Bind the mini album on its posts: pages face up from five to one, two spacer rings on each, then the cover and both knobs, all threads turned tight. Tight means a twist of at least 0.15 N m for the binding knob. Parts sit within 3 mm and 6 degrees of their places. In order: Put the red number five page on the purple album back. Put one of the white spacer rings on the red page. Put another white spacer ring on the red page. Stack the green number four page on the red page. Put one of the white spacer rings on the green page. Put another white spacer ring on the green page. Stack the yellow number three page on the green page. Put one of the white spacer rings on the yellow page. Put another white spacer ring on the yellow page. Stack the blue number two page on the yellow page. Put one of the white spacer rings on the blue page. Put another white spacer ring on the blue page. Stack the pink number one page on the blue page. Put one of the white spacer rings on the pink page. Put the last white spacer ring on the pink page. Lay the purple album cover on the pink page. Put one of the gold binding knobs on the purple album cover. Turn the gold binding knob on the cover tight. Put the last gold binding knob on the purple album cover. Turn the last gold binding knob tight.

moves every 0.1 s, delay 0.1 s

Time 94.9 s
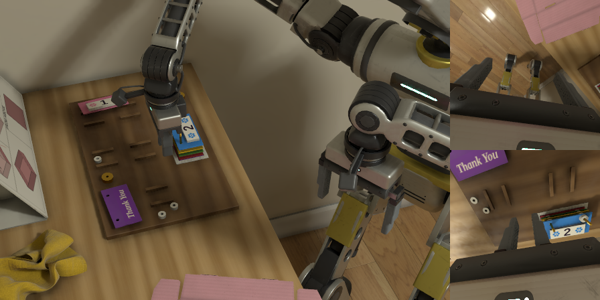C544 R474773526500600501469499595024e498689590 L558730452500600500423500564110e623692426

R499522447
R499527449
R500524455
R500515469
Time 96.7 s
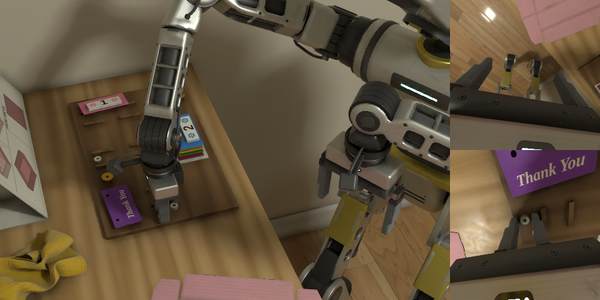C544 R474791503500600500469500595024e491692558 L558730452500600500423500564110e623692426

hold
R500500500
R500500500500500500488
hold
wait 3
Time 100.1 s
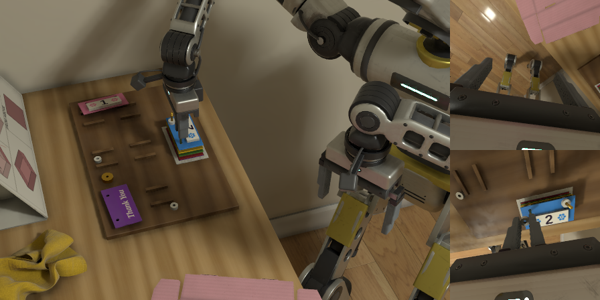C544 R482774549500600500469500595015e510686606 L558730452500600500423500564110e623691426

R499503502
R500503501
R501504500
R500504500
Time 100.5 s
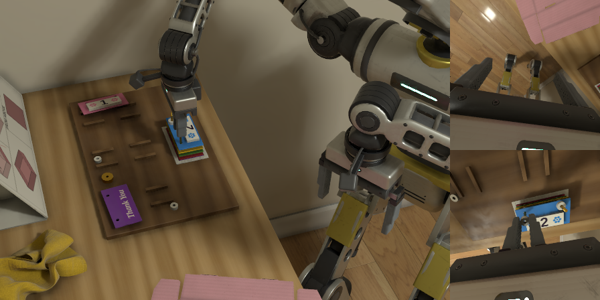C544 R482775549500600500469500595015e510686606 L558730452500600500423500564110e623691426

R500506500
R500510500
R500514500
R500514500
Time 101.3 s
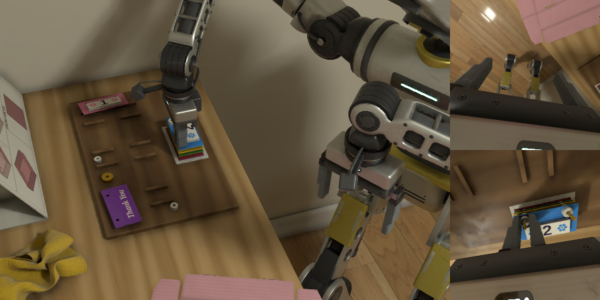C544 R482782549500600500469500595025e507690606 L558730452500600500423500564110e623691426

hold
hold
hold
R500495500
R500488500
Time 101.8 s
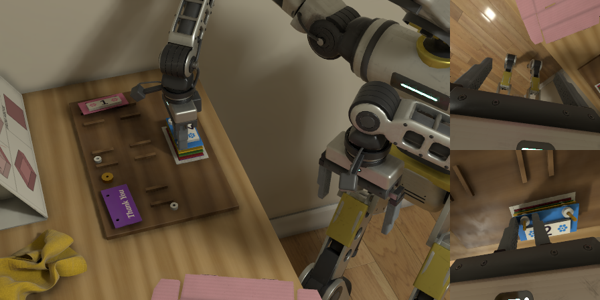C544 R482782549500600500469500595025e507690606 L558730452500600500423500564110e623691426

R500479500
R498474501500498500540
R492480507499492500540
R484490514498484500540
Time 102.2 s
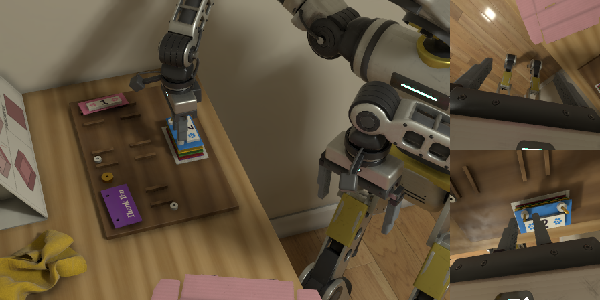C544 R481774550500600500466500594057e511686607 L558730452500600500423500563110e623691426

R472497522497473500526
R464500529497464500500
R459501534496459500500
R458500536496457501500
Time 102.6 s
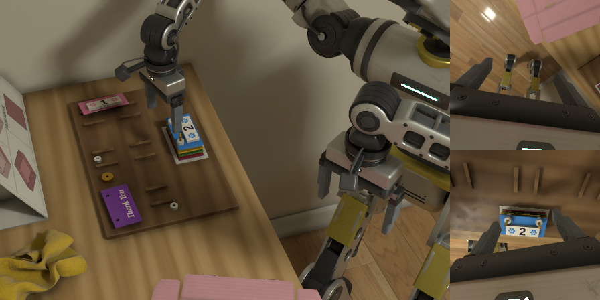C544 R466772562502600494425505566092e513690612 L558730452500600500423500564110e623691426

R457500536496457503500
R457501535495457503500
R457505535495457504500
R458509535495457504500
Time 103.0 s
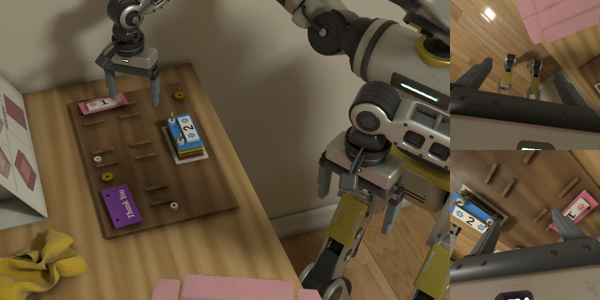C544 R448773578503599488401504510092e510699613 L558730452500600500423500564110e623691426

R462515532496461505500
R467519527497468505500
R478514518498478504500
R489507509499488502500
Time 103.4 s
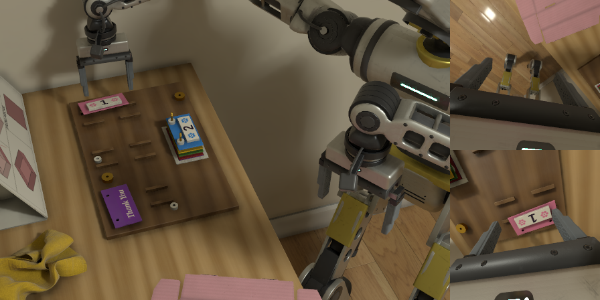C544 R436779589504599484406498466092e503712609 L558730452500600500423500564110e623691426

R495501504
R498500501
hold
hold
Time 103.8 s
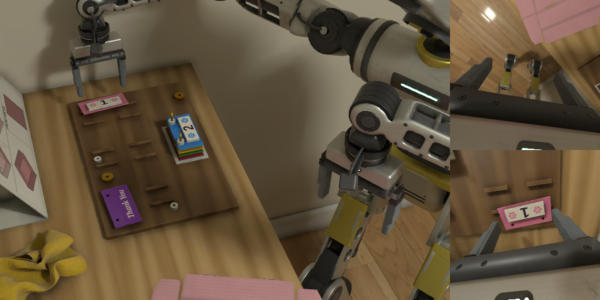C544 R434780590504599484408497460092e503714609 L558730452500600500423500563110e623691426

R500501500500500500500
R500502500500499499500
R500506499499499498500
R500510498
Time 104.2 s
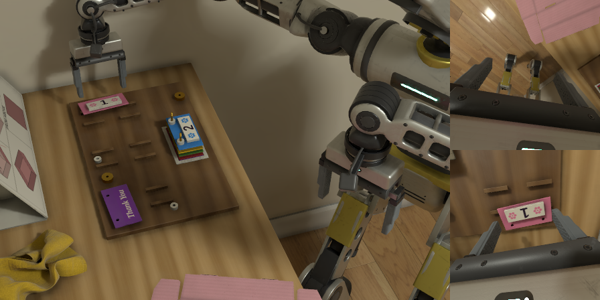C544 R434781590505599484409498459092e502716608 L558730452500600500423500563110e623691426

R501513498
R501514498
R501513498
R501512498
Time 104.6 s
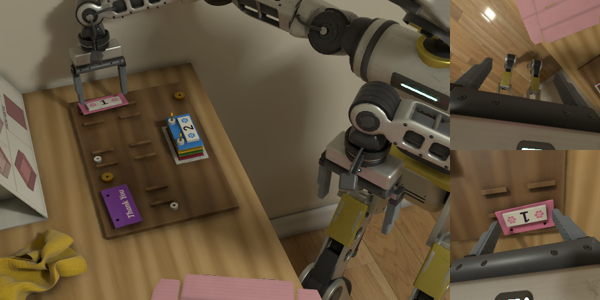C544 R434786589506598483409498459092e501717607 L558730452500600500423500564110e623691426

R501508498
R500504499
hold
hold
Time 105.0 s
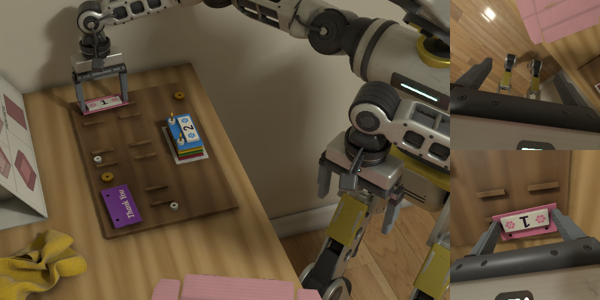C544 R435789589506598483409498459092e501718607 L558730452500600500423500564110e623691426

R500500500500500500483
hold
hold
hold
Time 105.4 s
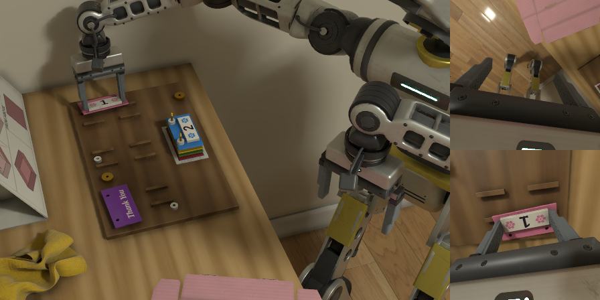C544 R435789589506598483409498459079e501718607 L558730452500600500423500564110e623691426

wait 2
R500497499
R502491499500499500500
R507479496500493501500
R513470491500484503500
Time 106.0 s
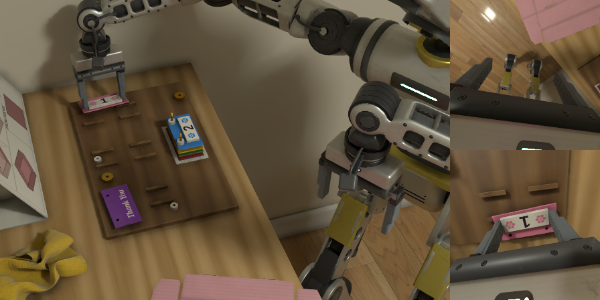C544 R437783587506599484412497453079e502715608 L558730452500600500423500564110e623691426

R524466484502472506500
R534469478503462507500
R540479473503456507500
R542490472503452506500
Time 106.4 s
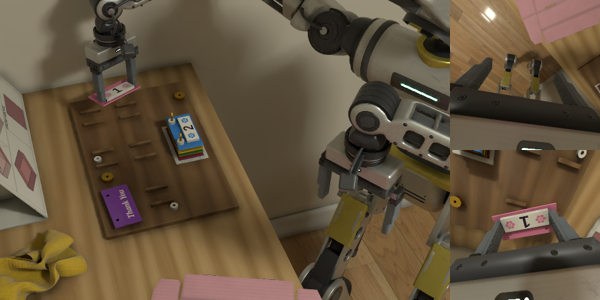C544 R451772577502600491452493413079e510700614 L558730452500600500423500563110e623691426

R543497472504451505500e514488509
R542499472504452504500
R537500475504458503500
R530501480504466502500
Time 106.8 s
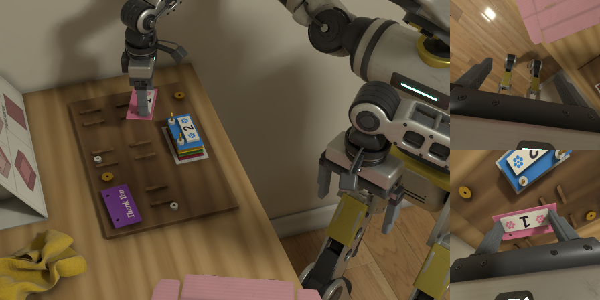C544 R466771567500600498510498401079e515695617 L558730452500600500423500563110e623691426

R519501487502478501500
R509500493501489500500
R503500497500496500500
hold
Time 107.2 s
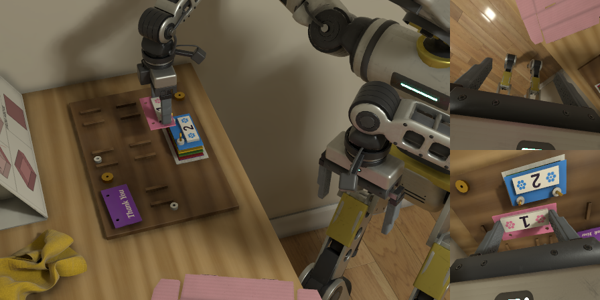C544 R471772563499600500532500405079e515695616 L558730452500600500423500564110e623691426

hold
R500499500500500500500
hold
R500500500
hold
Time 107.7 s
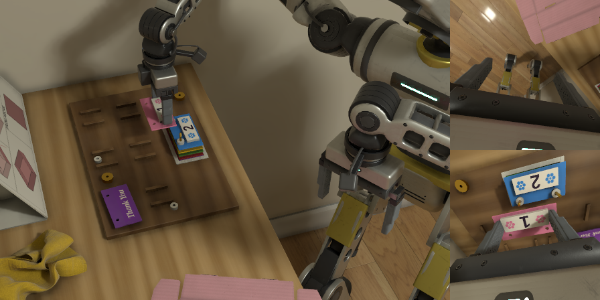C544 R471771563499600500532500405079e515695617 L558730452500600500423500564110e623691426

R504501500
R509501498
R520501496
R529503494
R530503494
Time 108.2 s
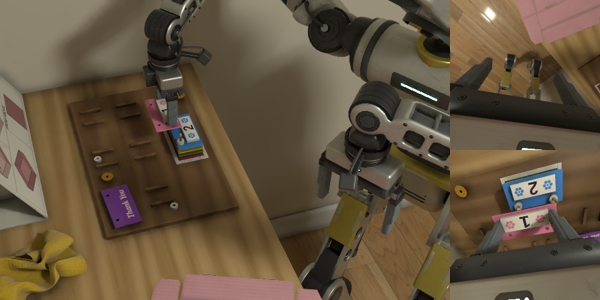C544 R477772562499600500532500405079e518693617 L558730452500600500423500563110e623691426

R524503495
R514503497
R505503499
R501503500
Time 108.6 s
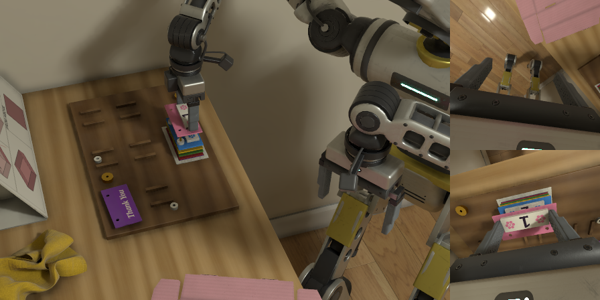C544 R486774560499600500532500405079e519691618 L558730452500600500423500563110e623691426

R500504500
R500504500
R500505500
R500509500
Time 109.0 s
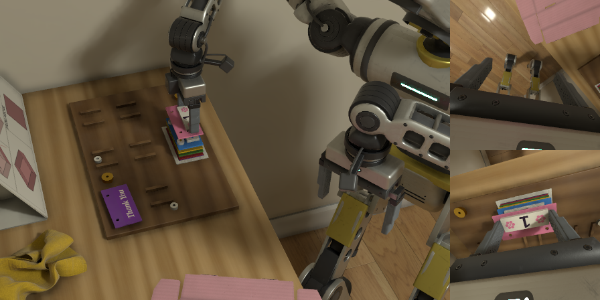C544 R486775560499600500532500405079e519691618 L558730452500600500423500564110e623691426

R500513500
R500511500
R500507499500500500510
R500503500
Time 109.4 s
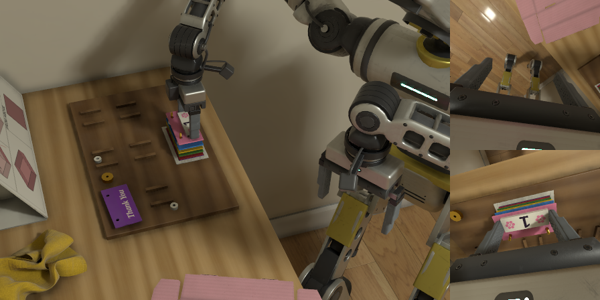C544 R486779560499600500532500405080e517693617 L558730452500600500423500564110e623691426

hold
hold
R500500500
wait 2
R500495500
R500489498500502500500
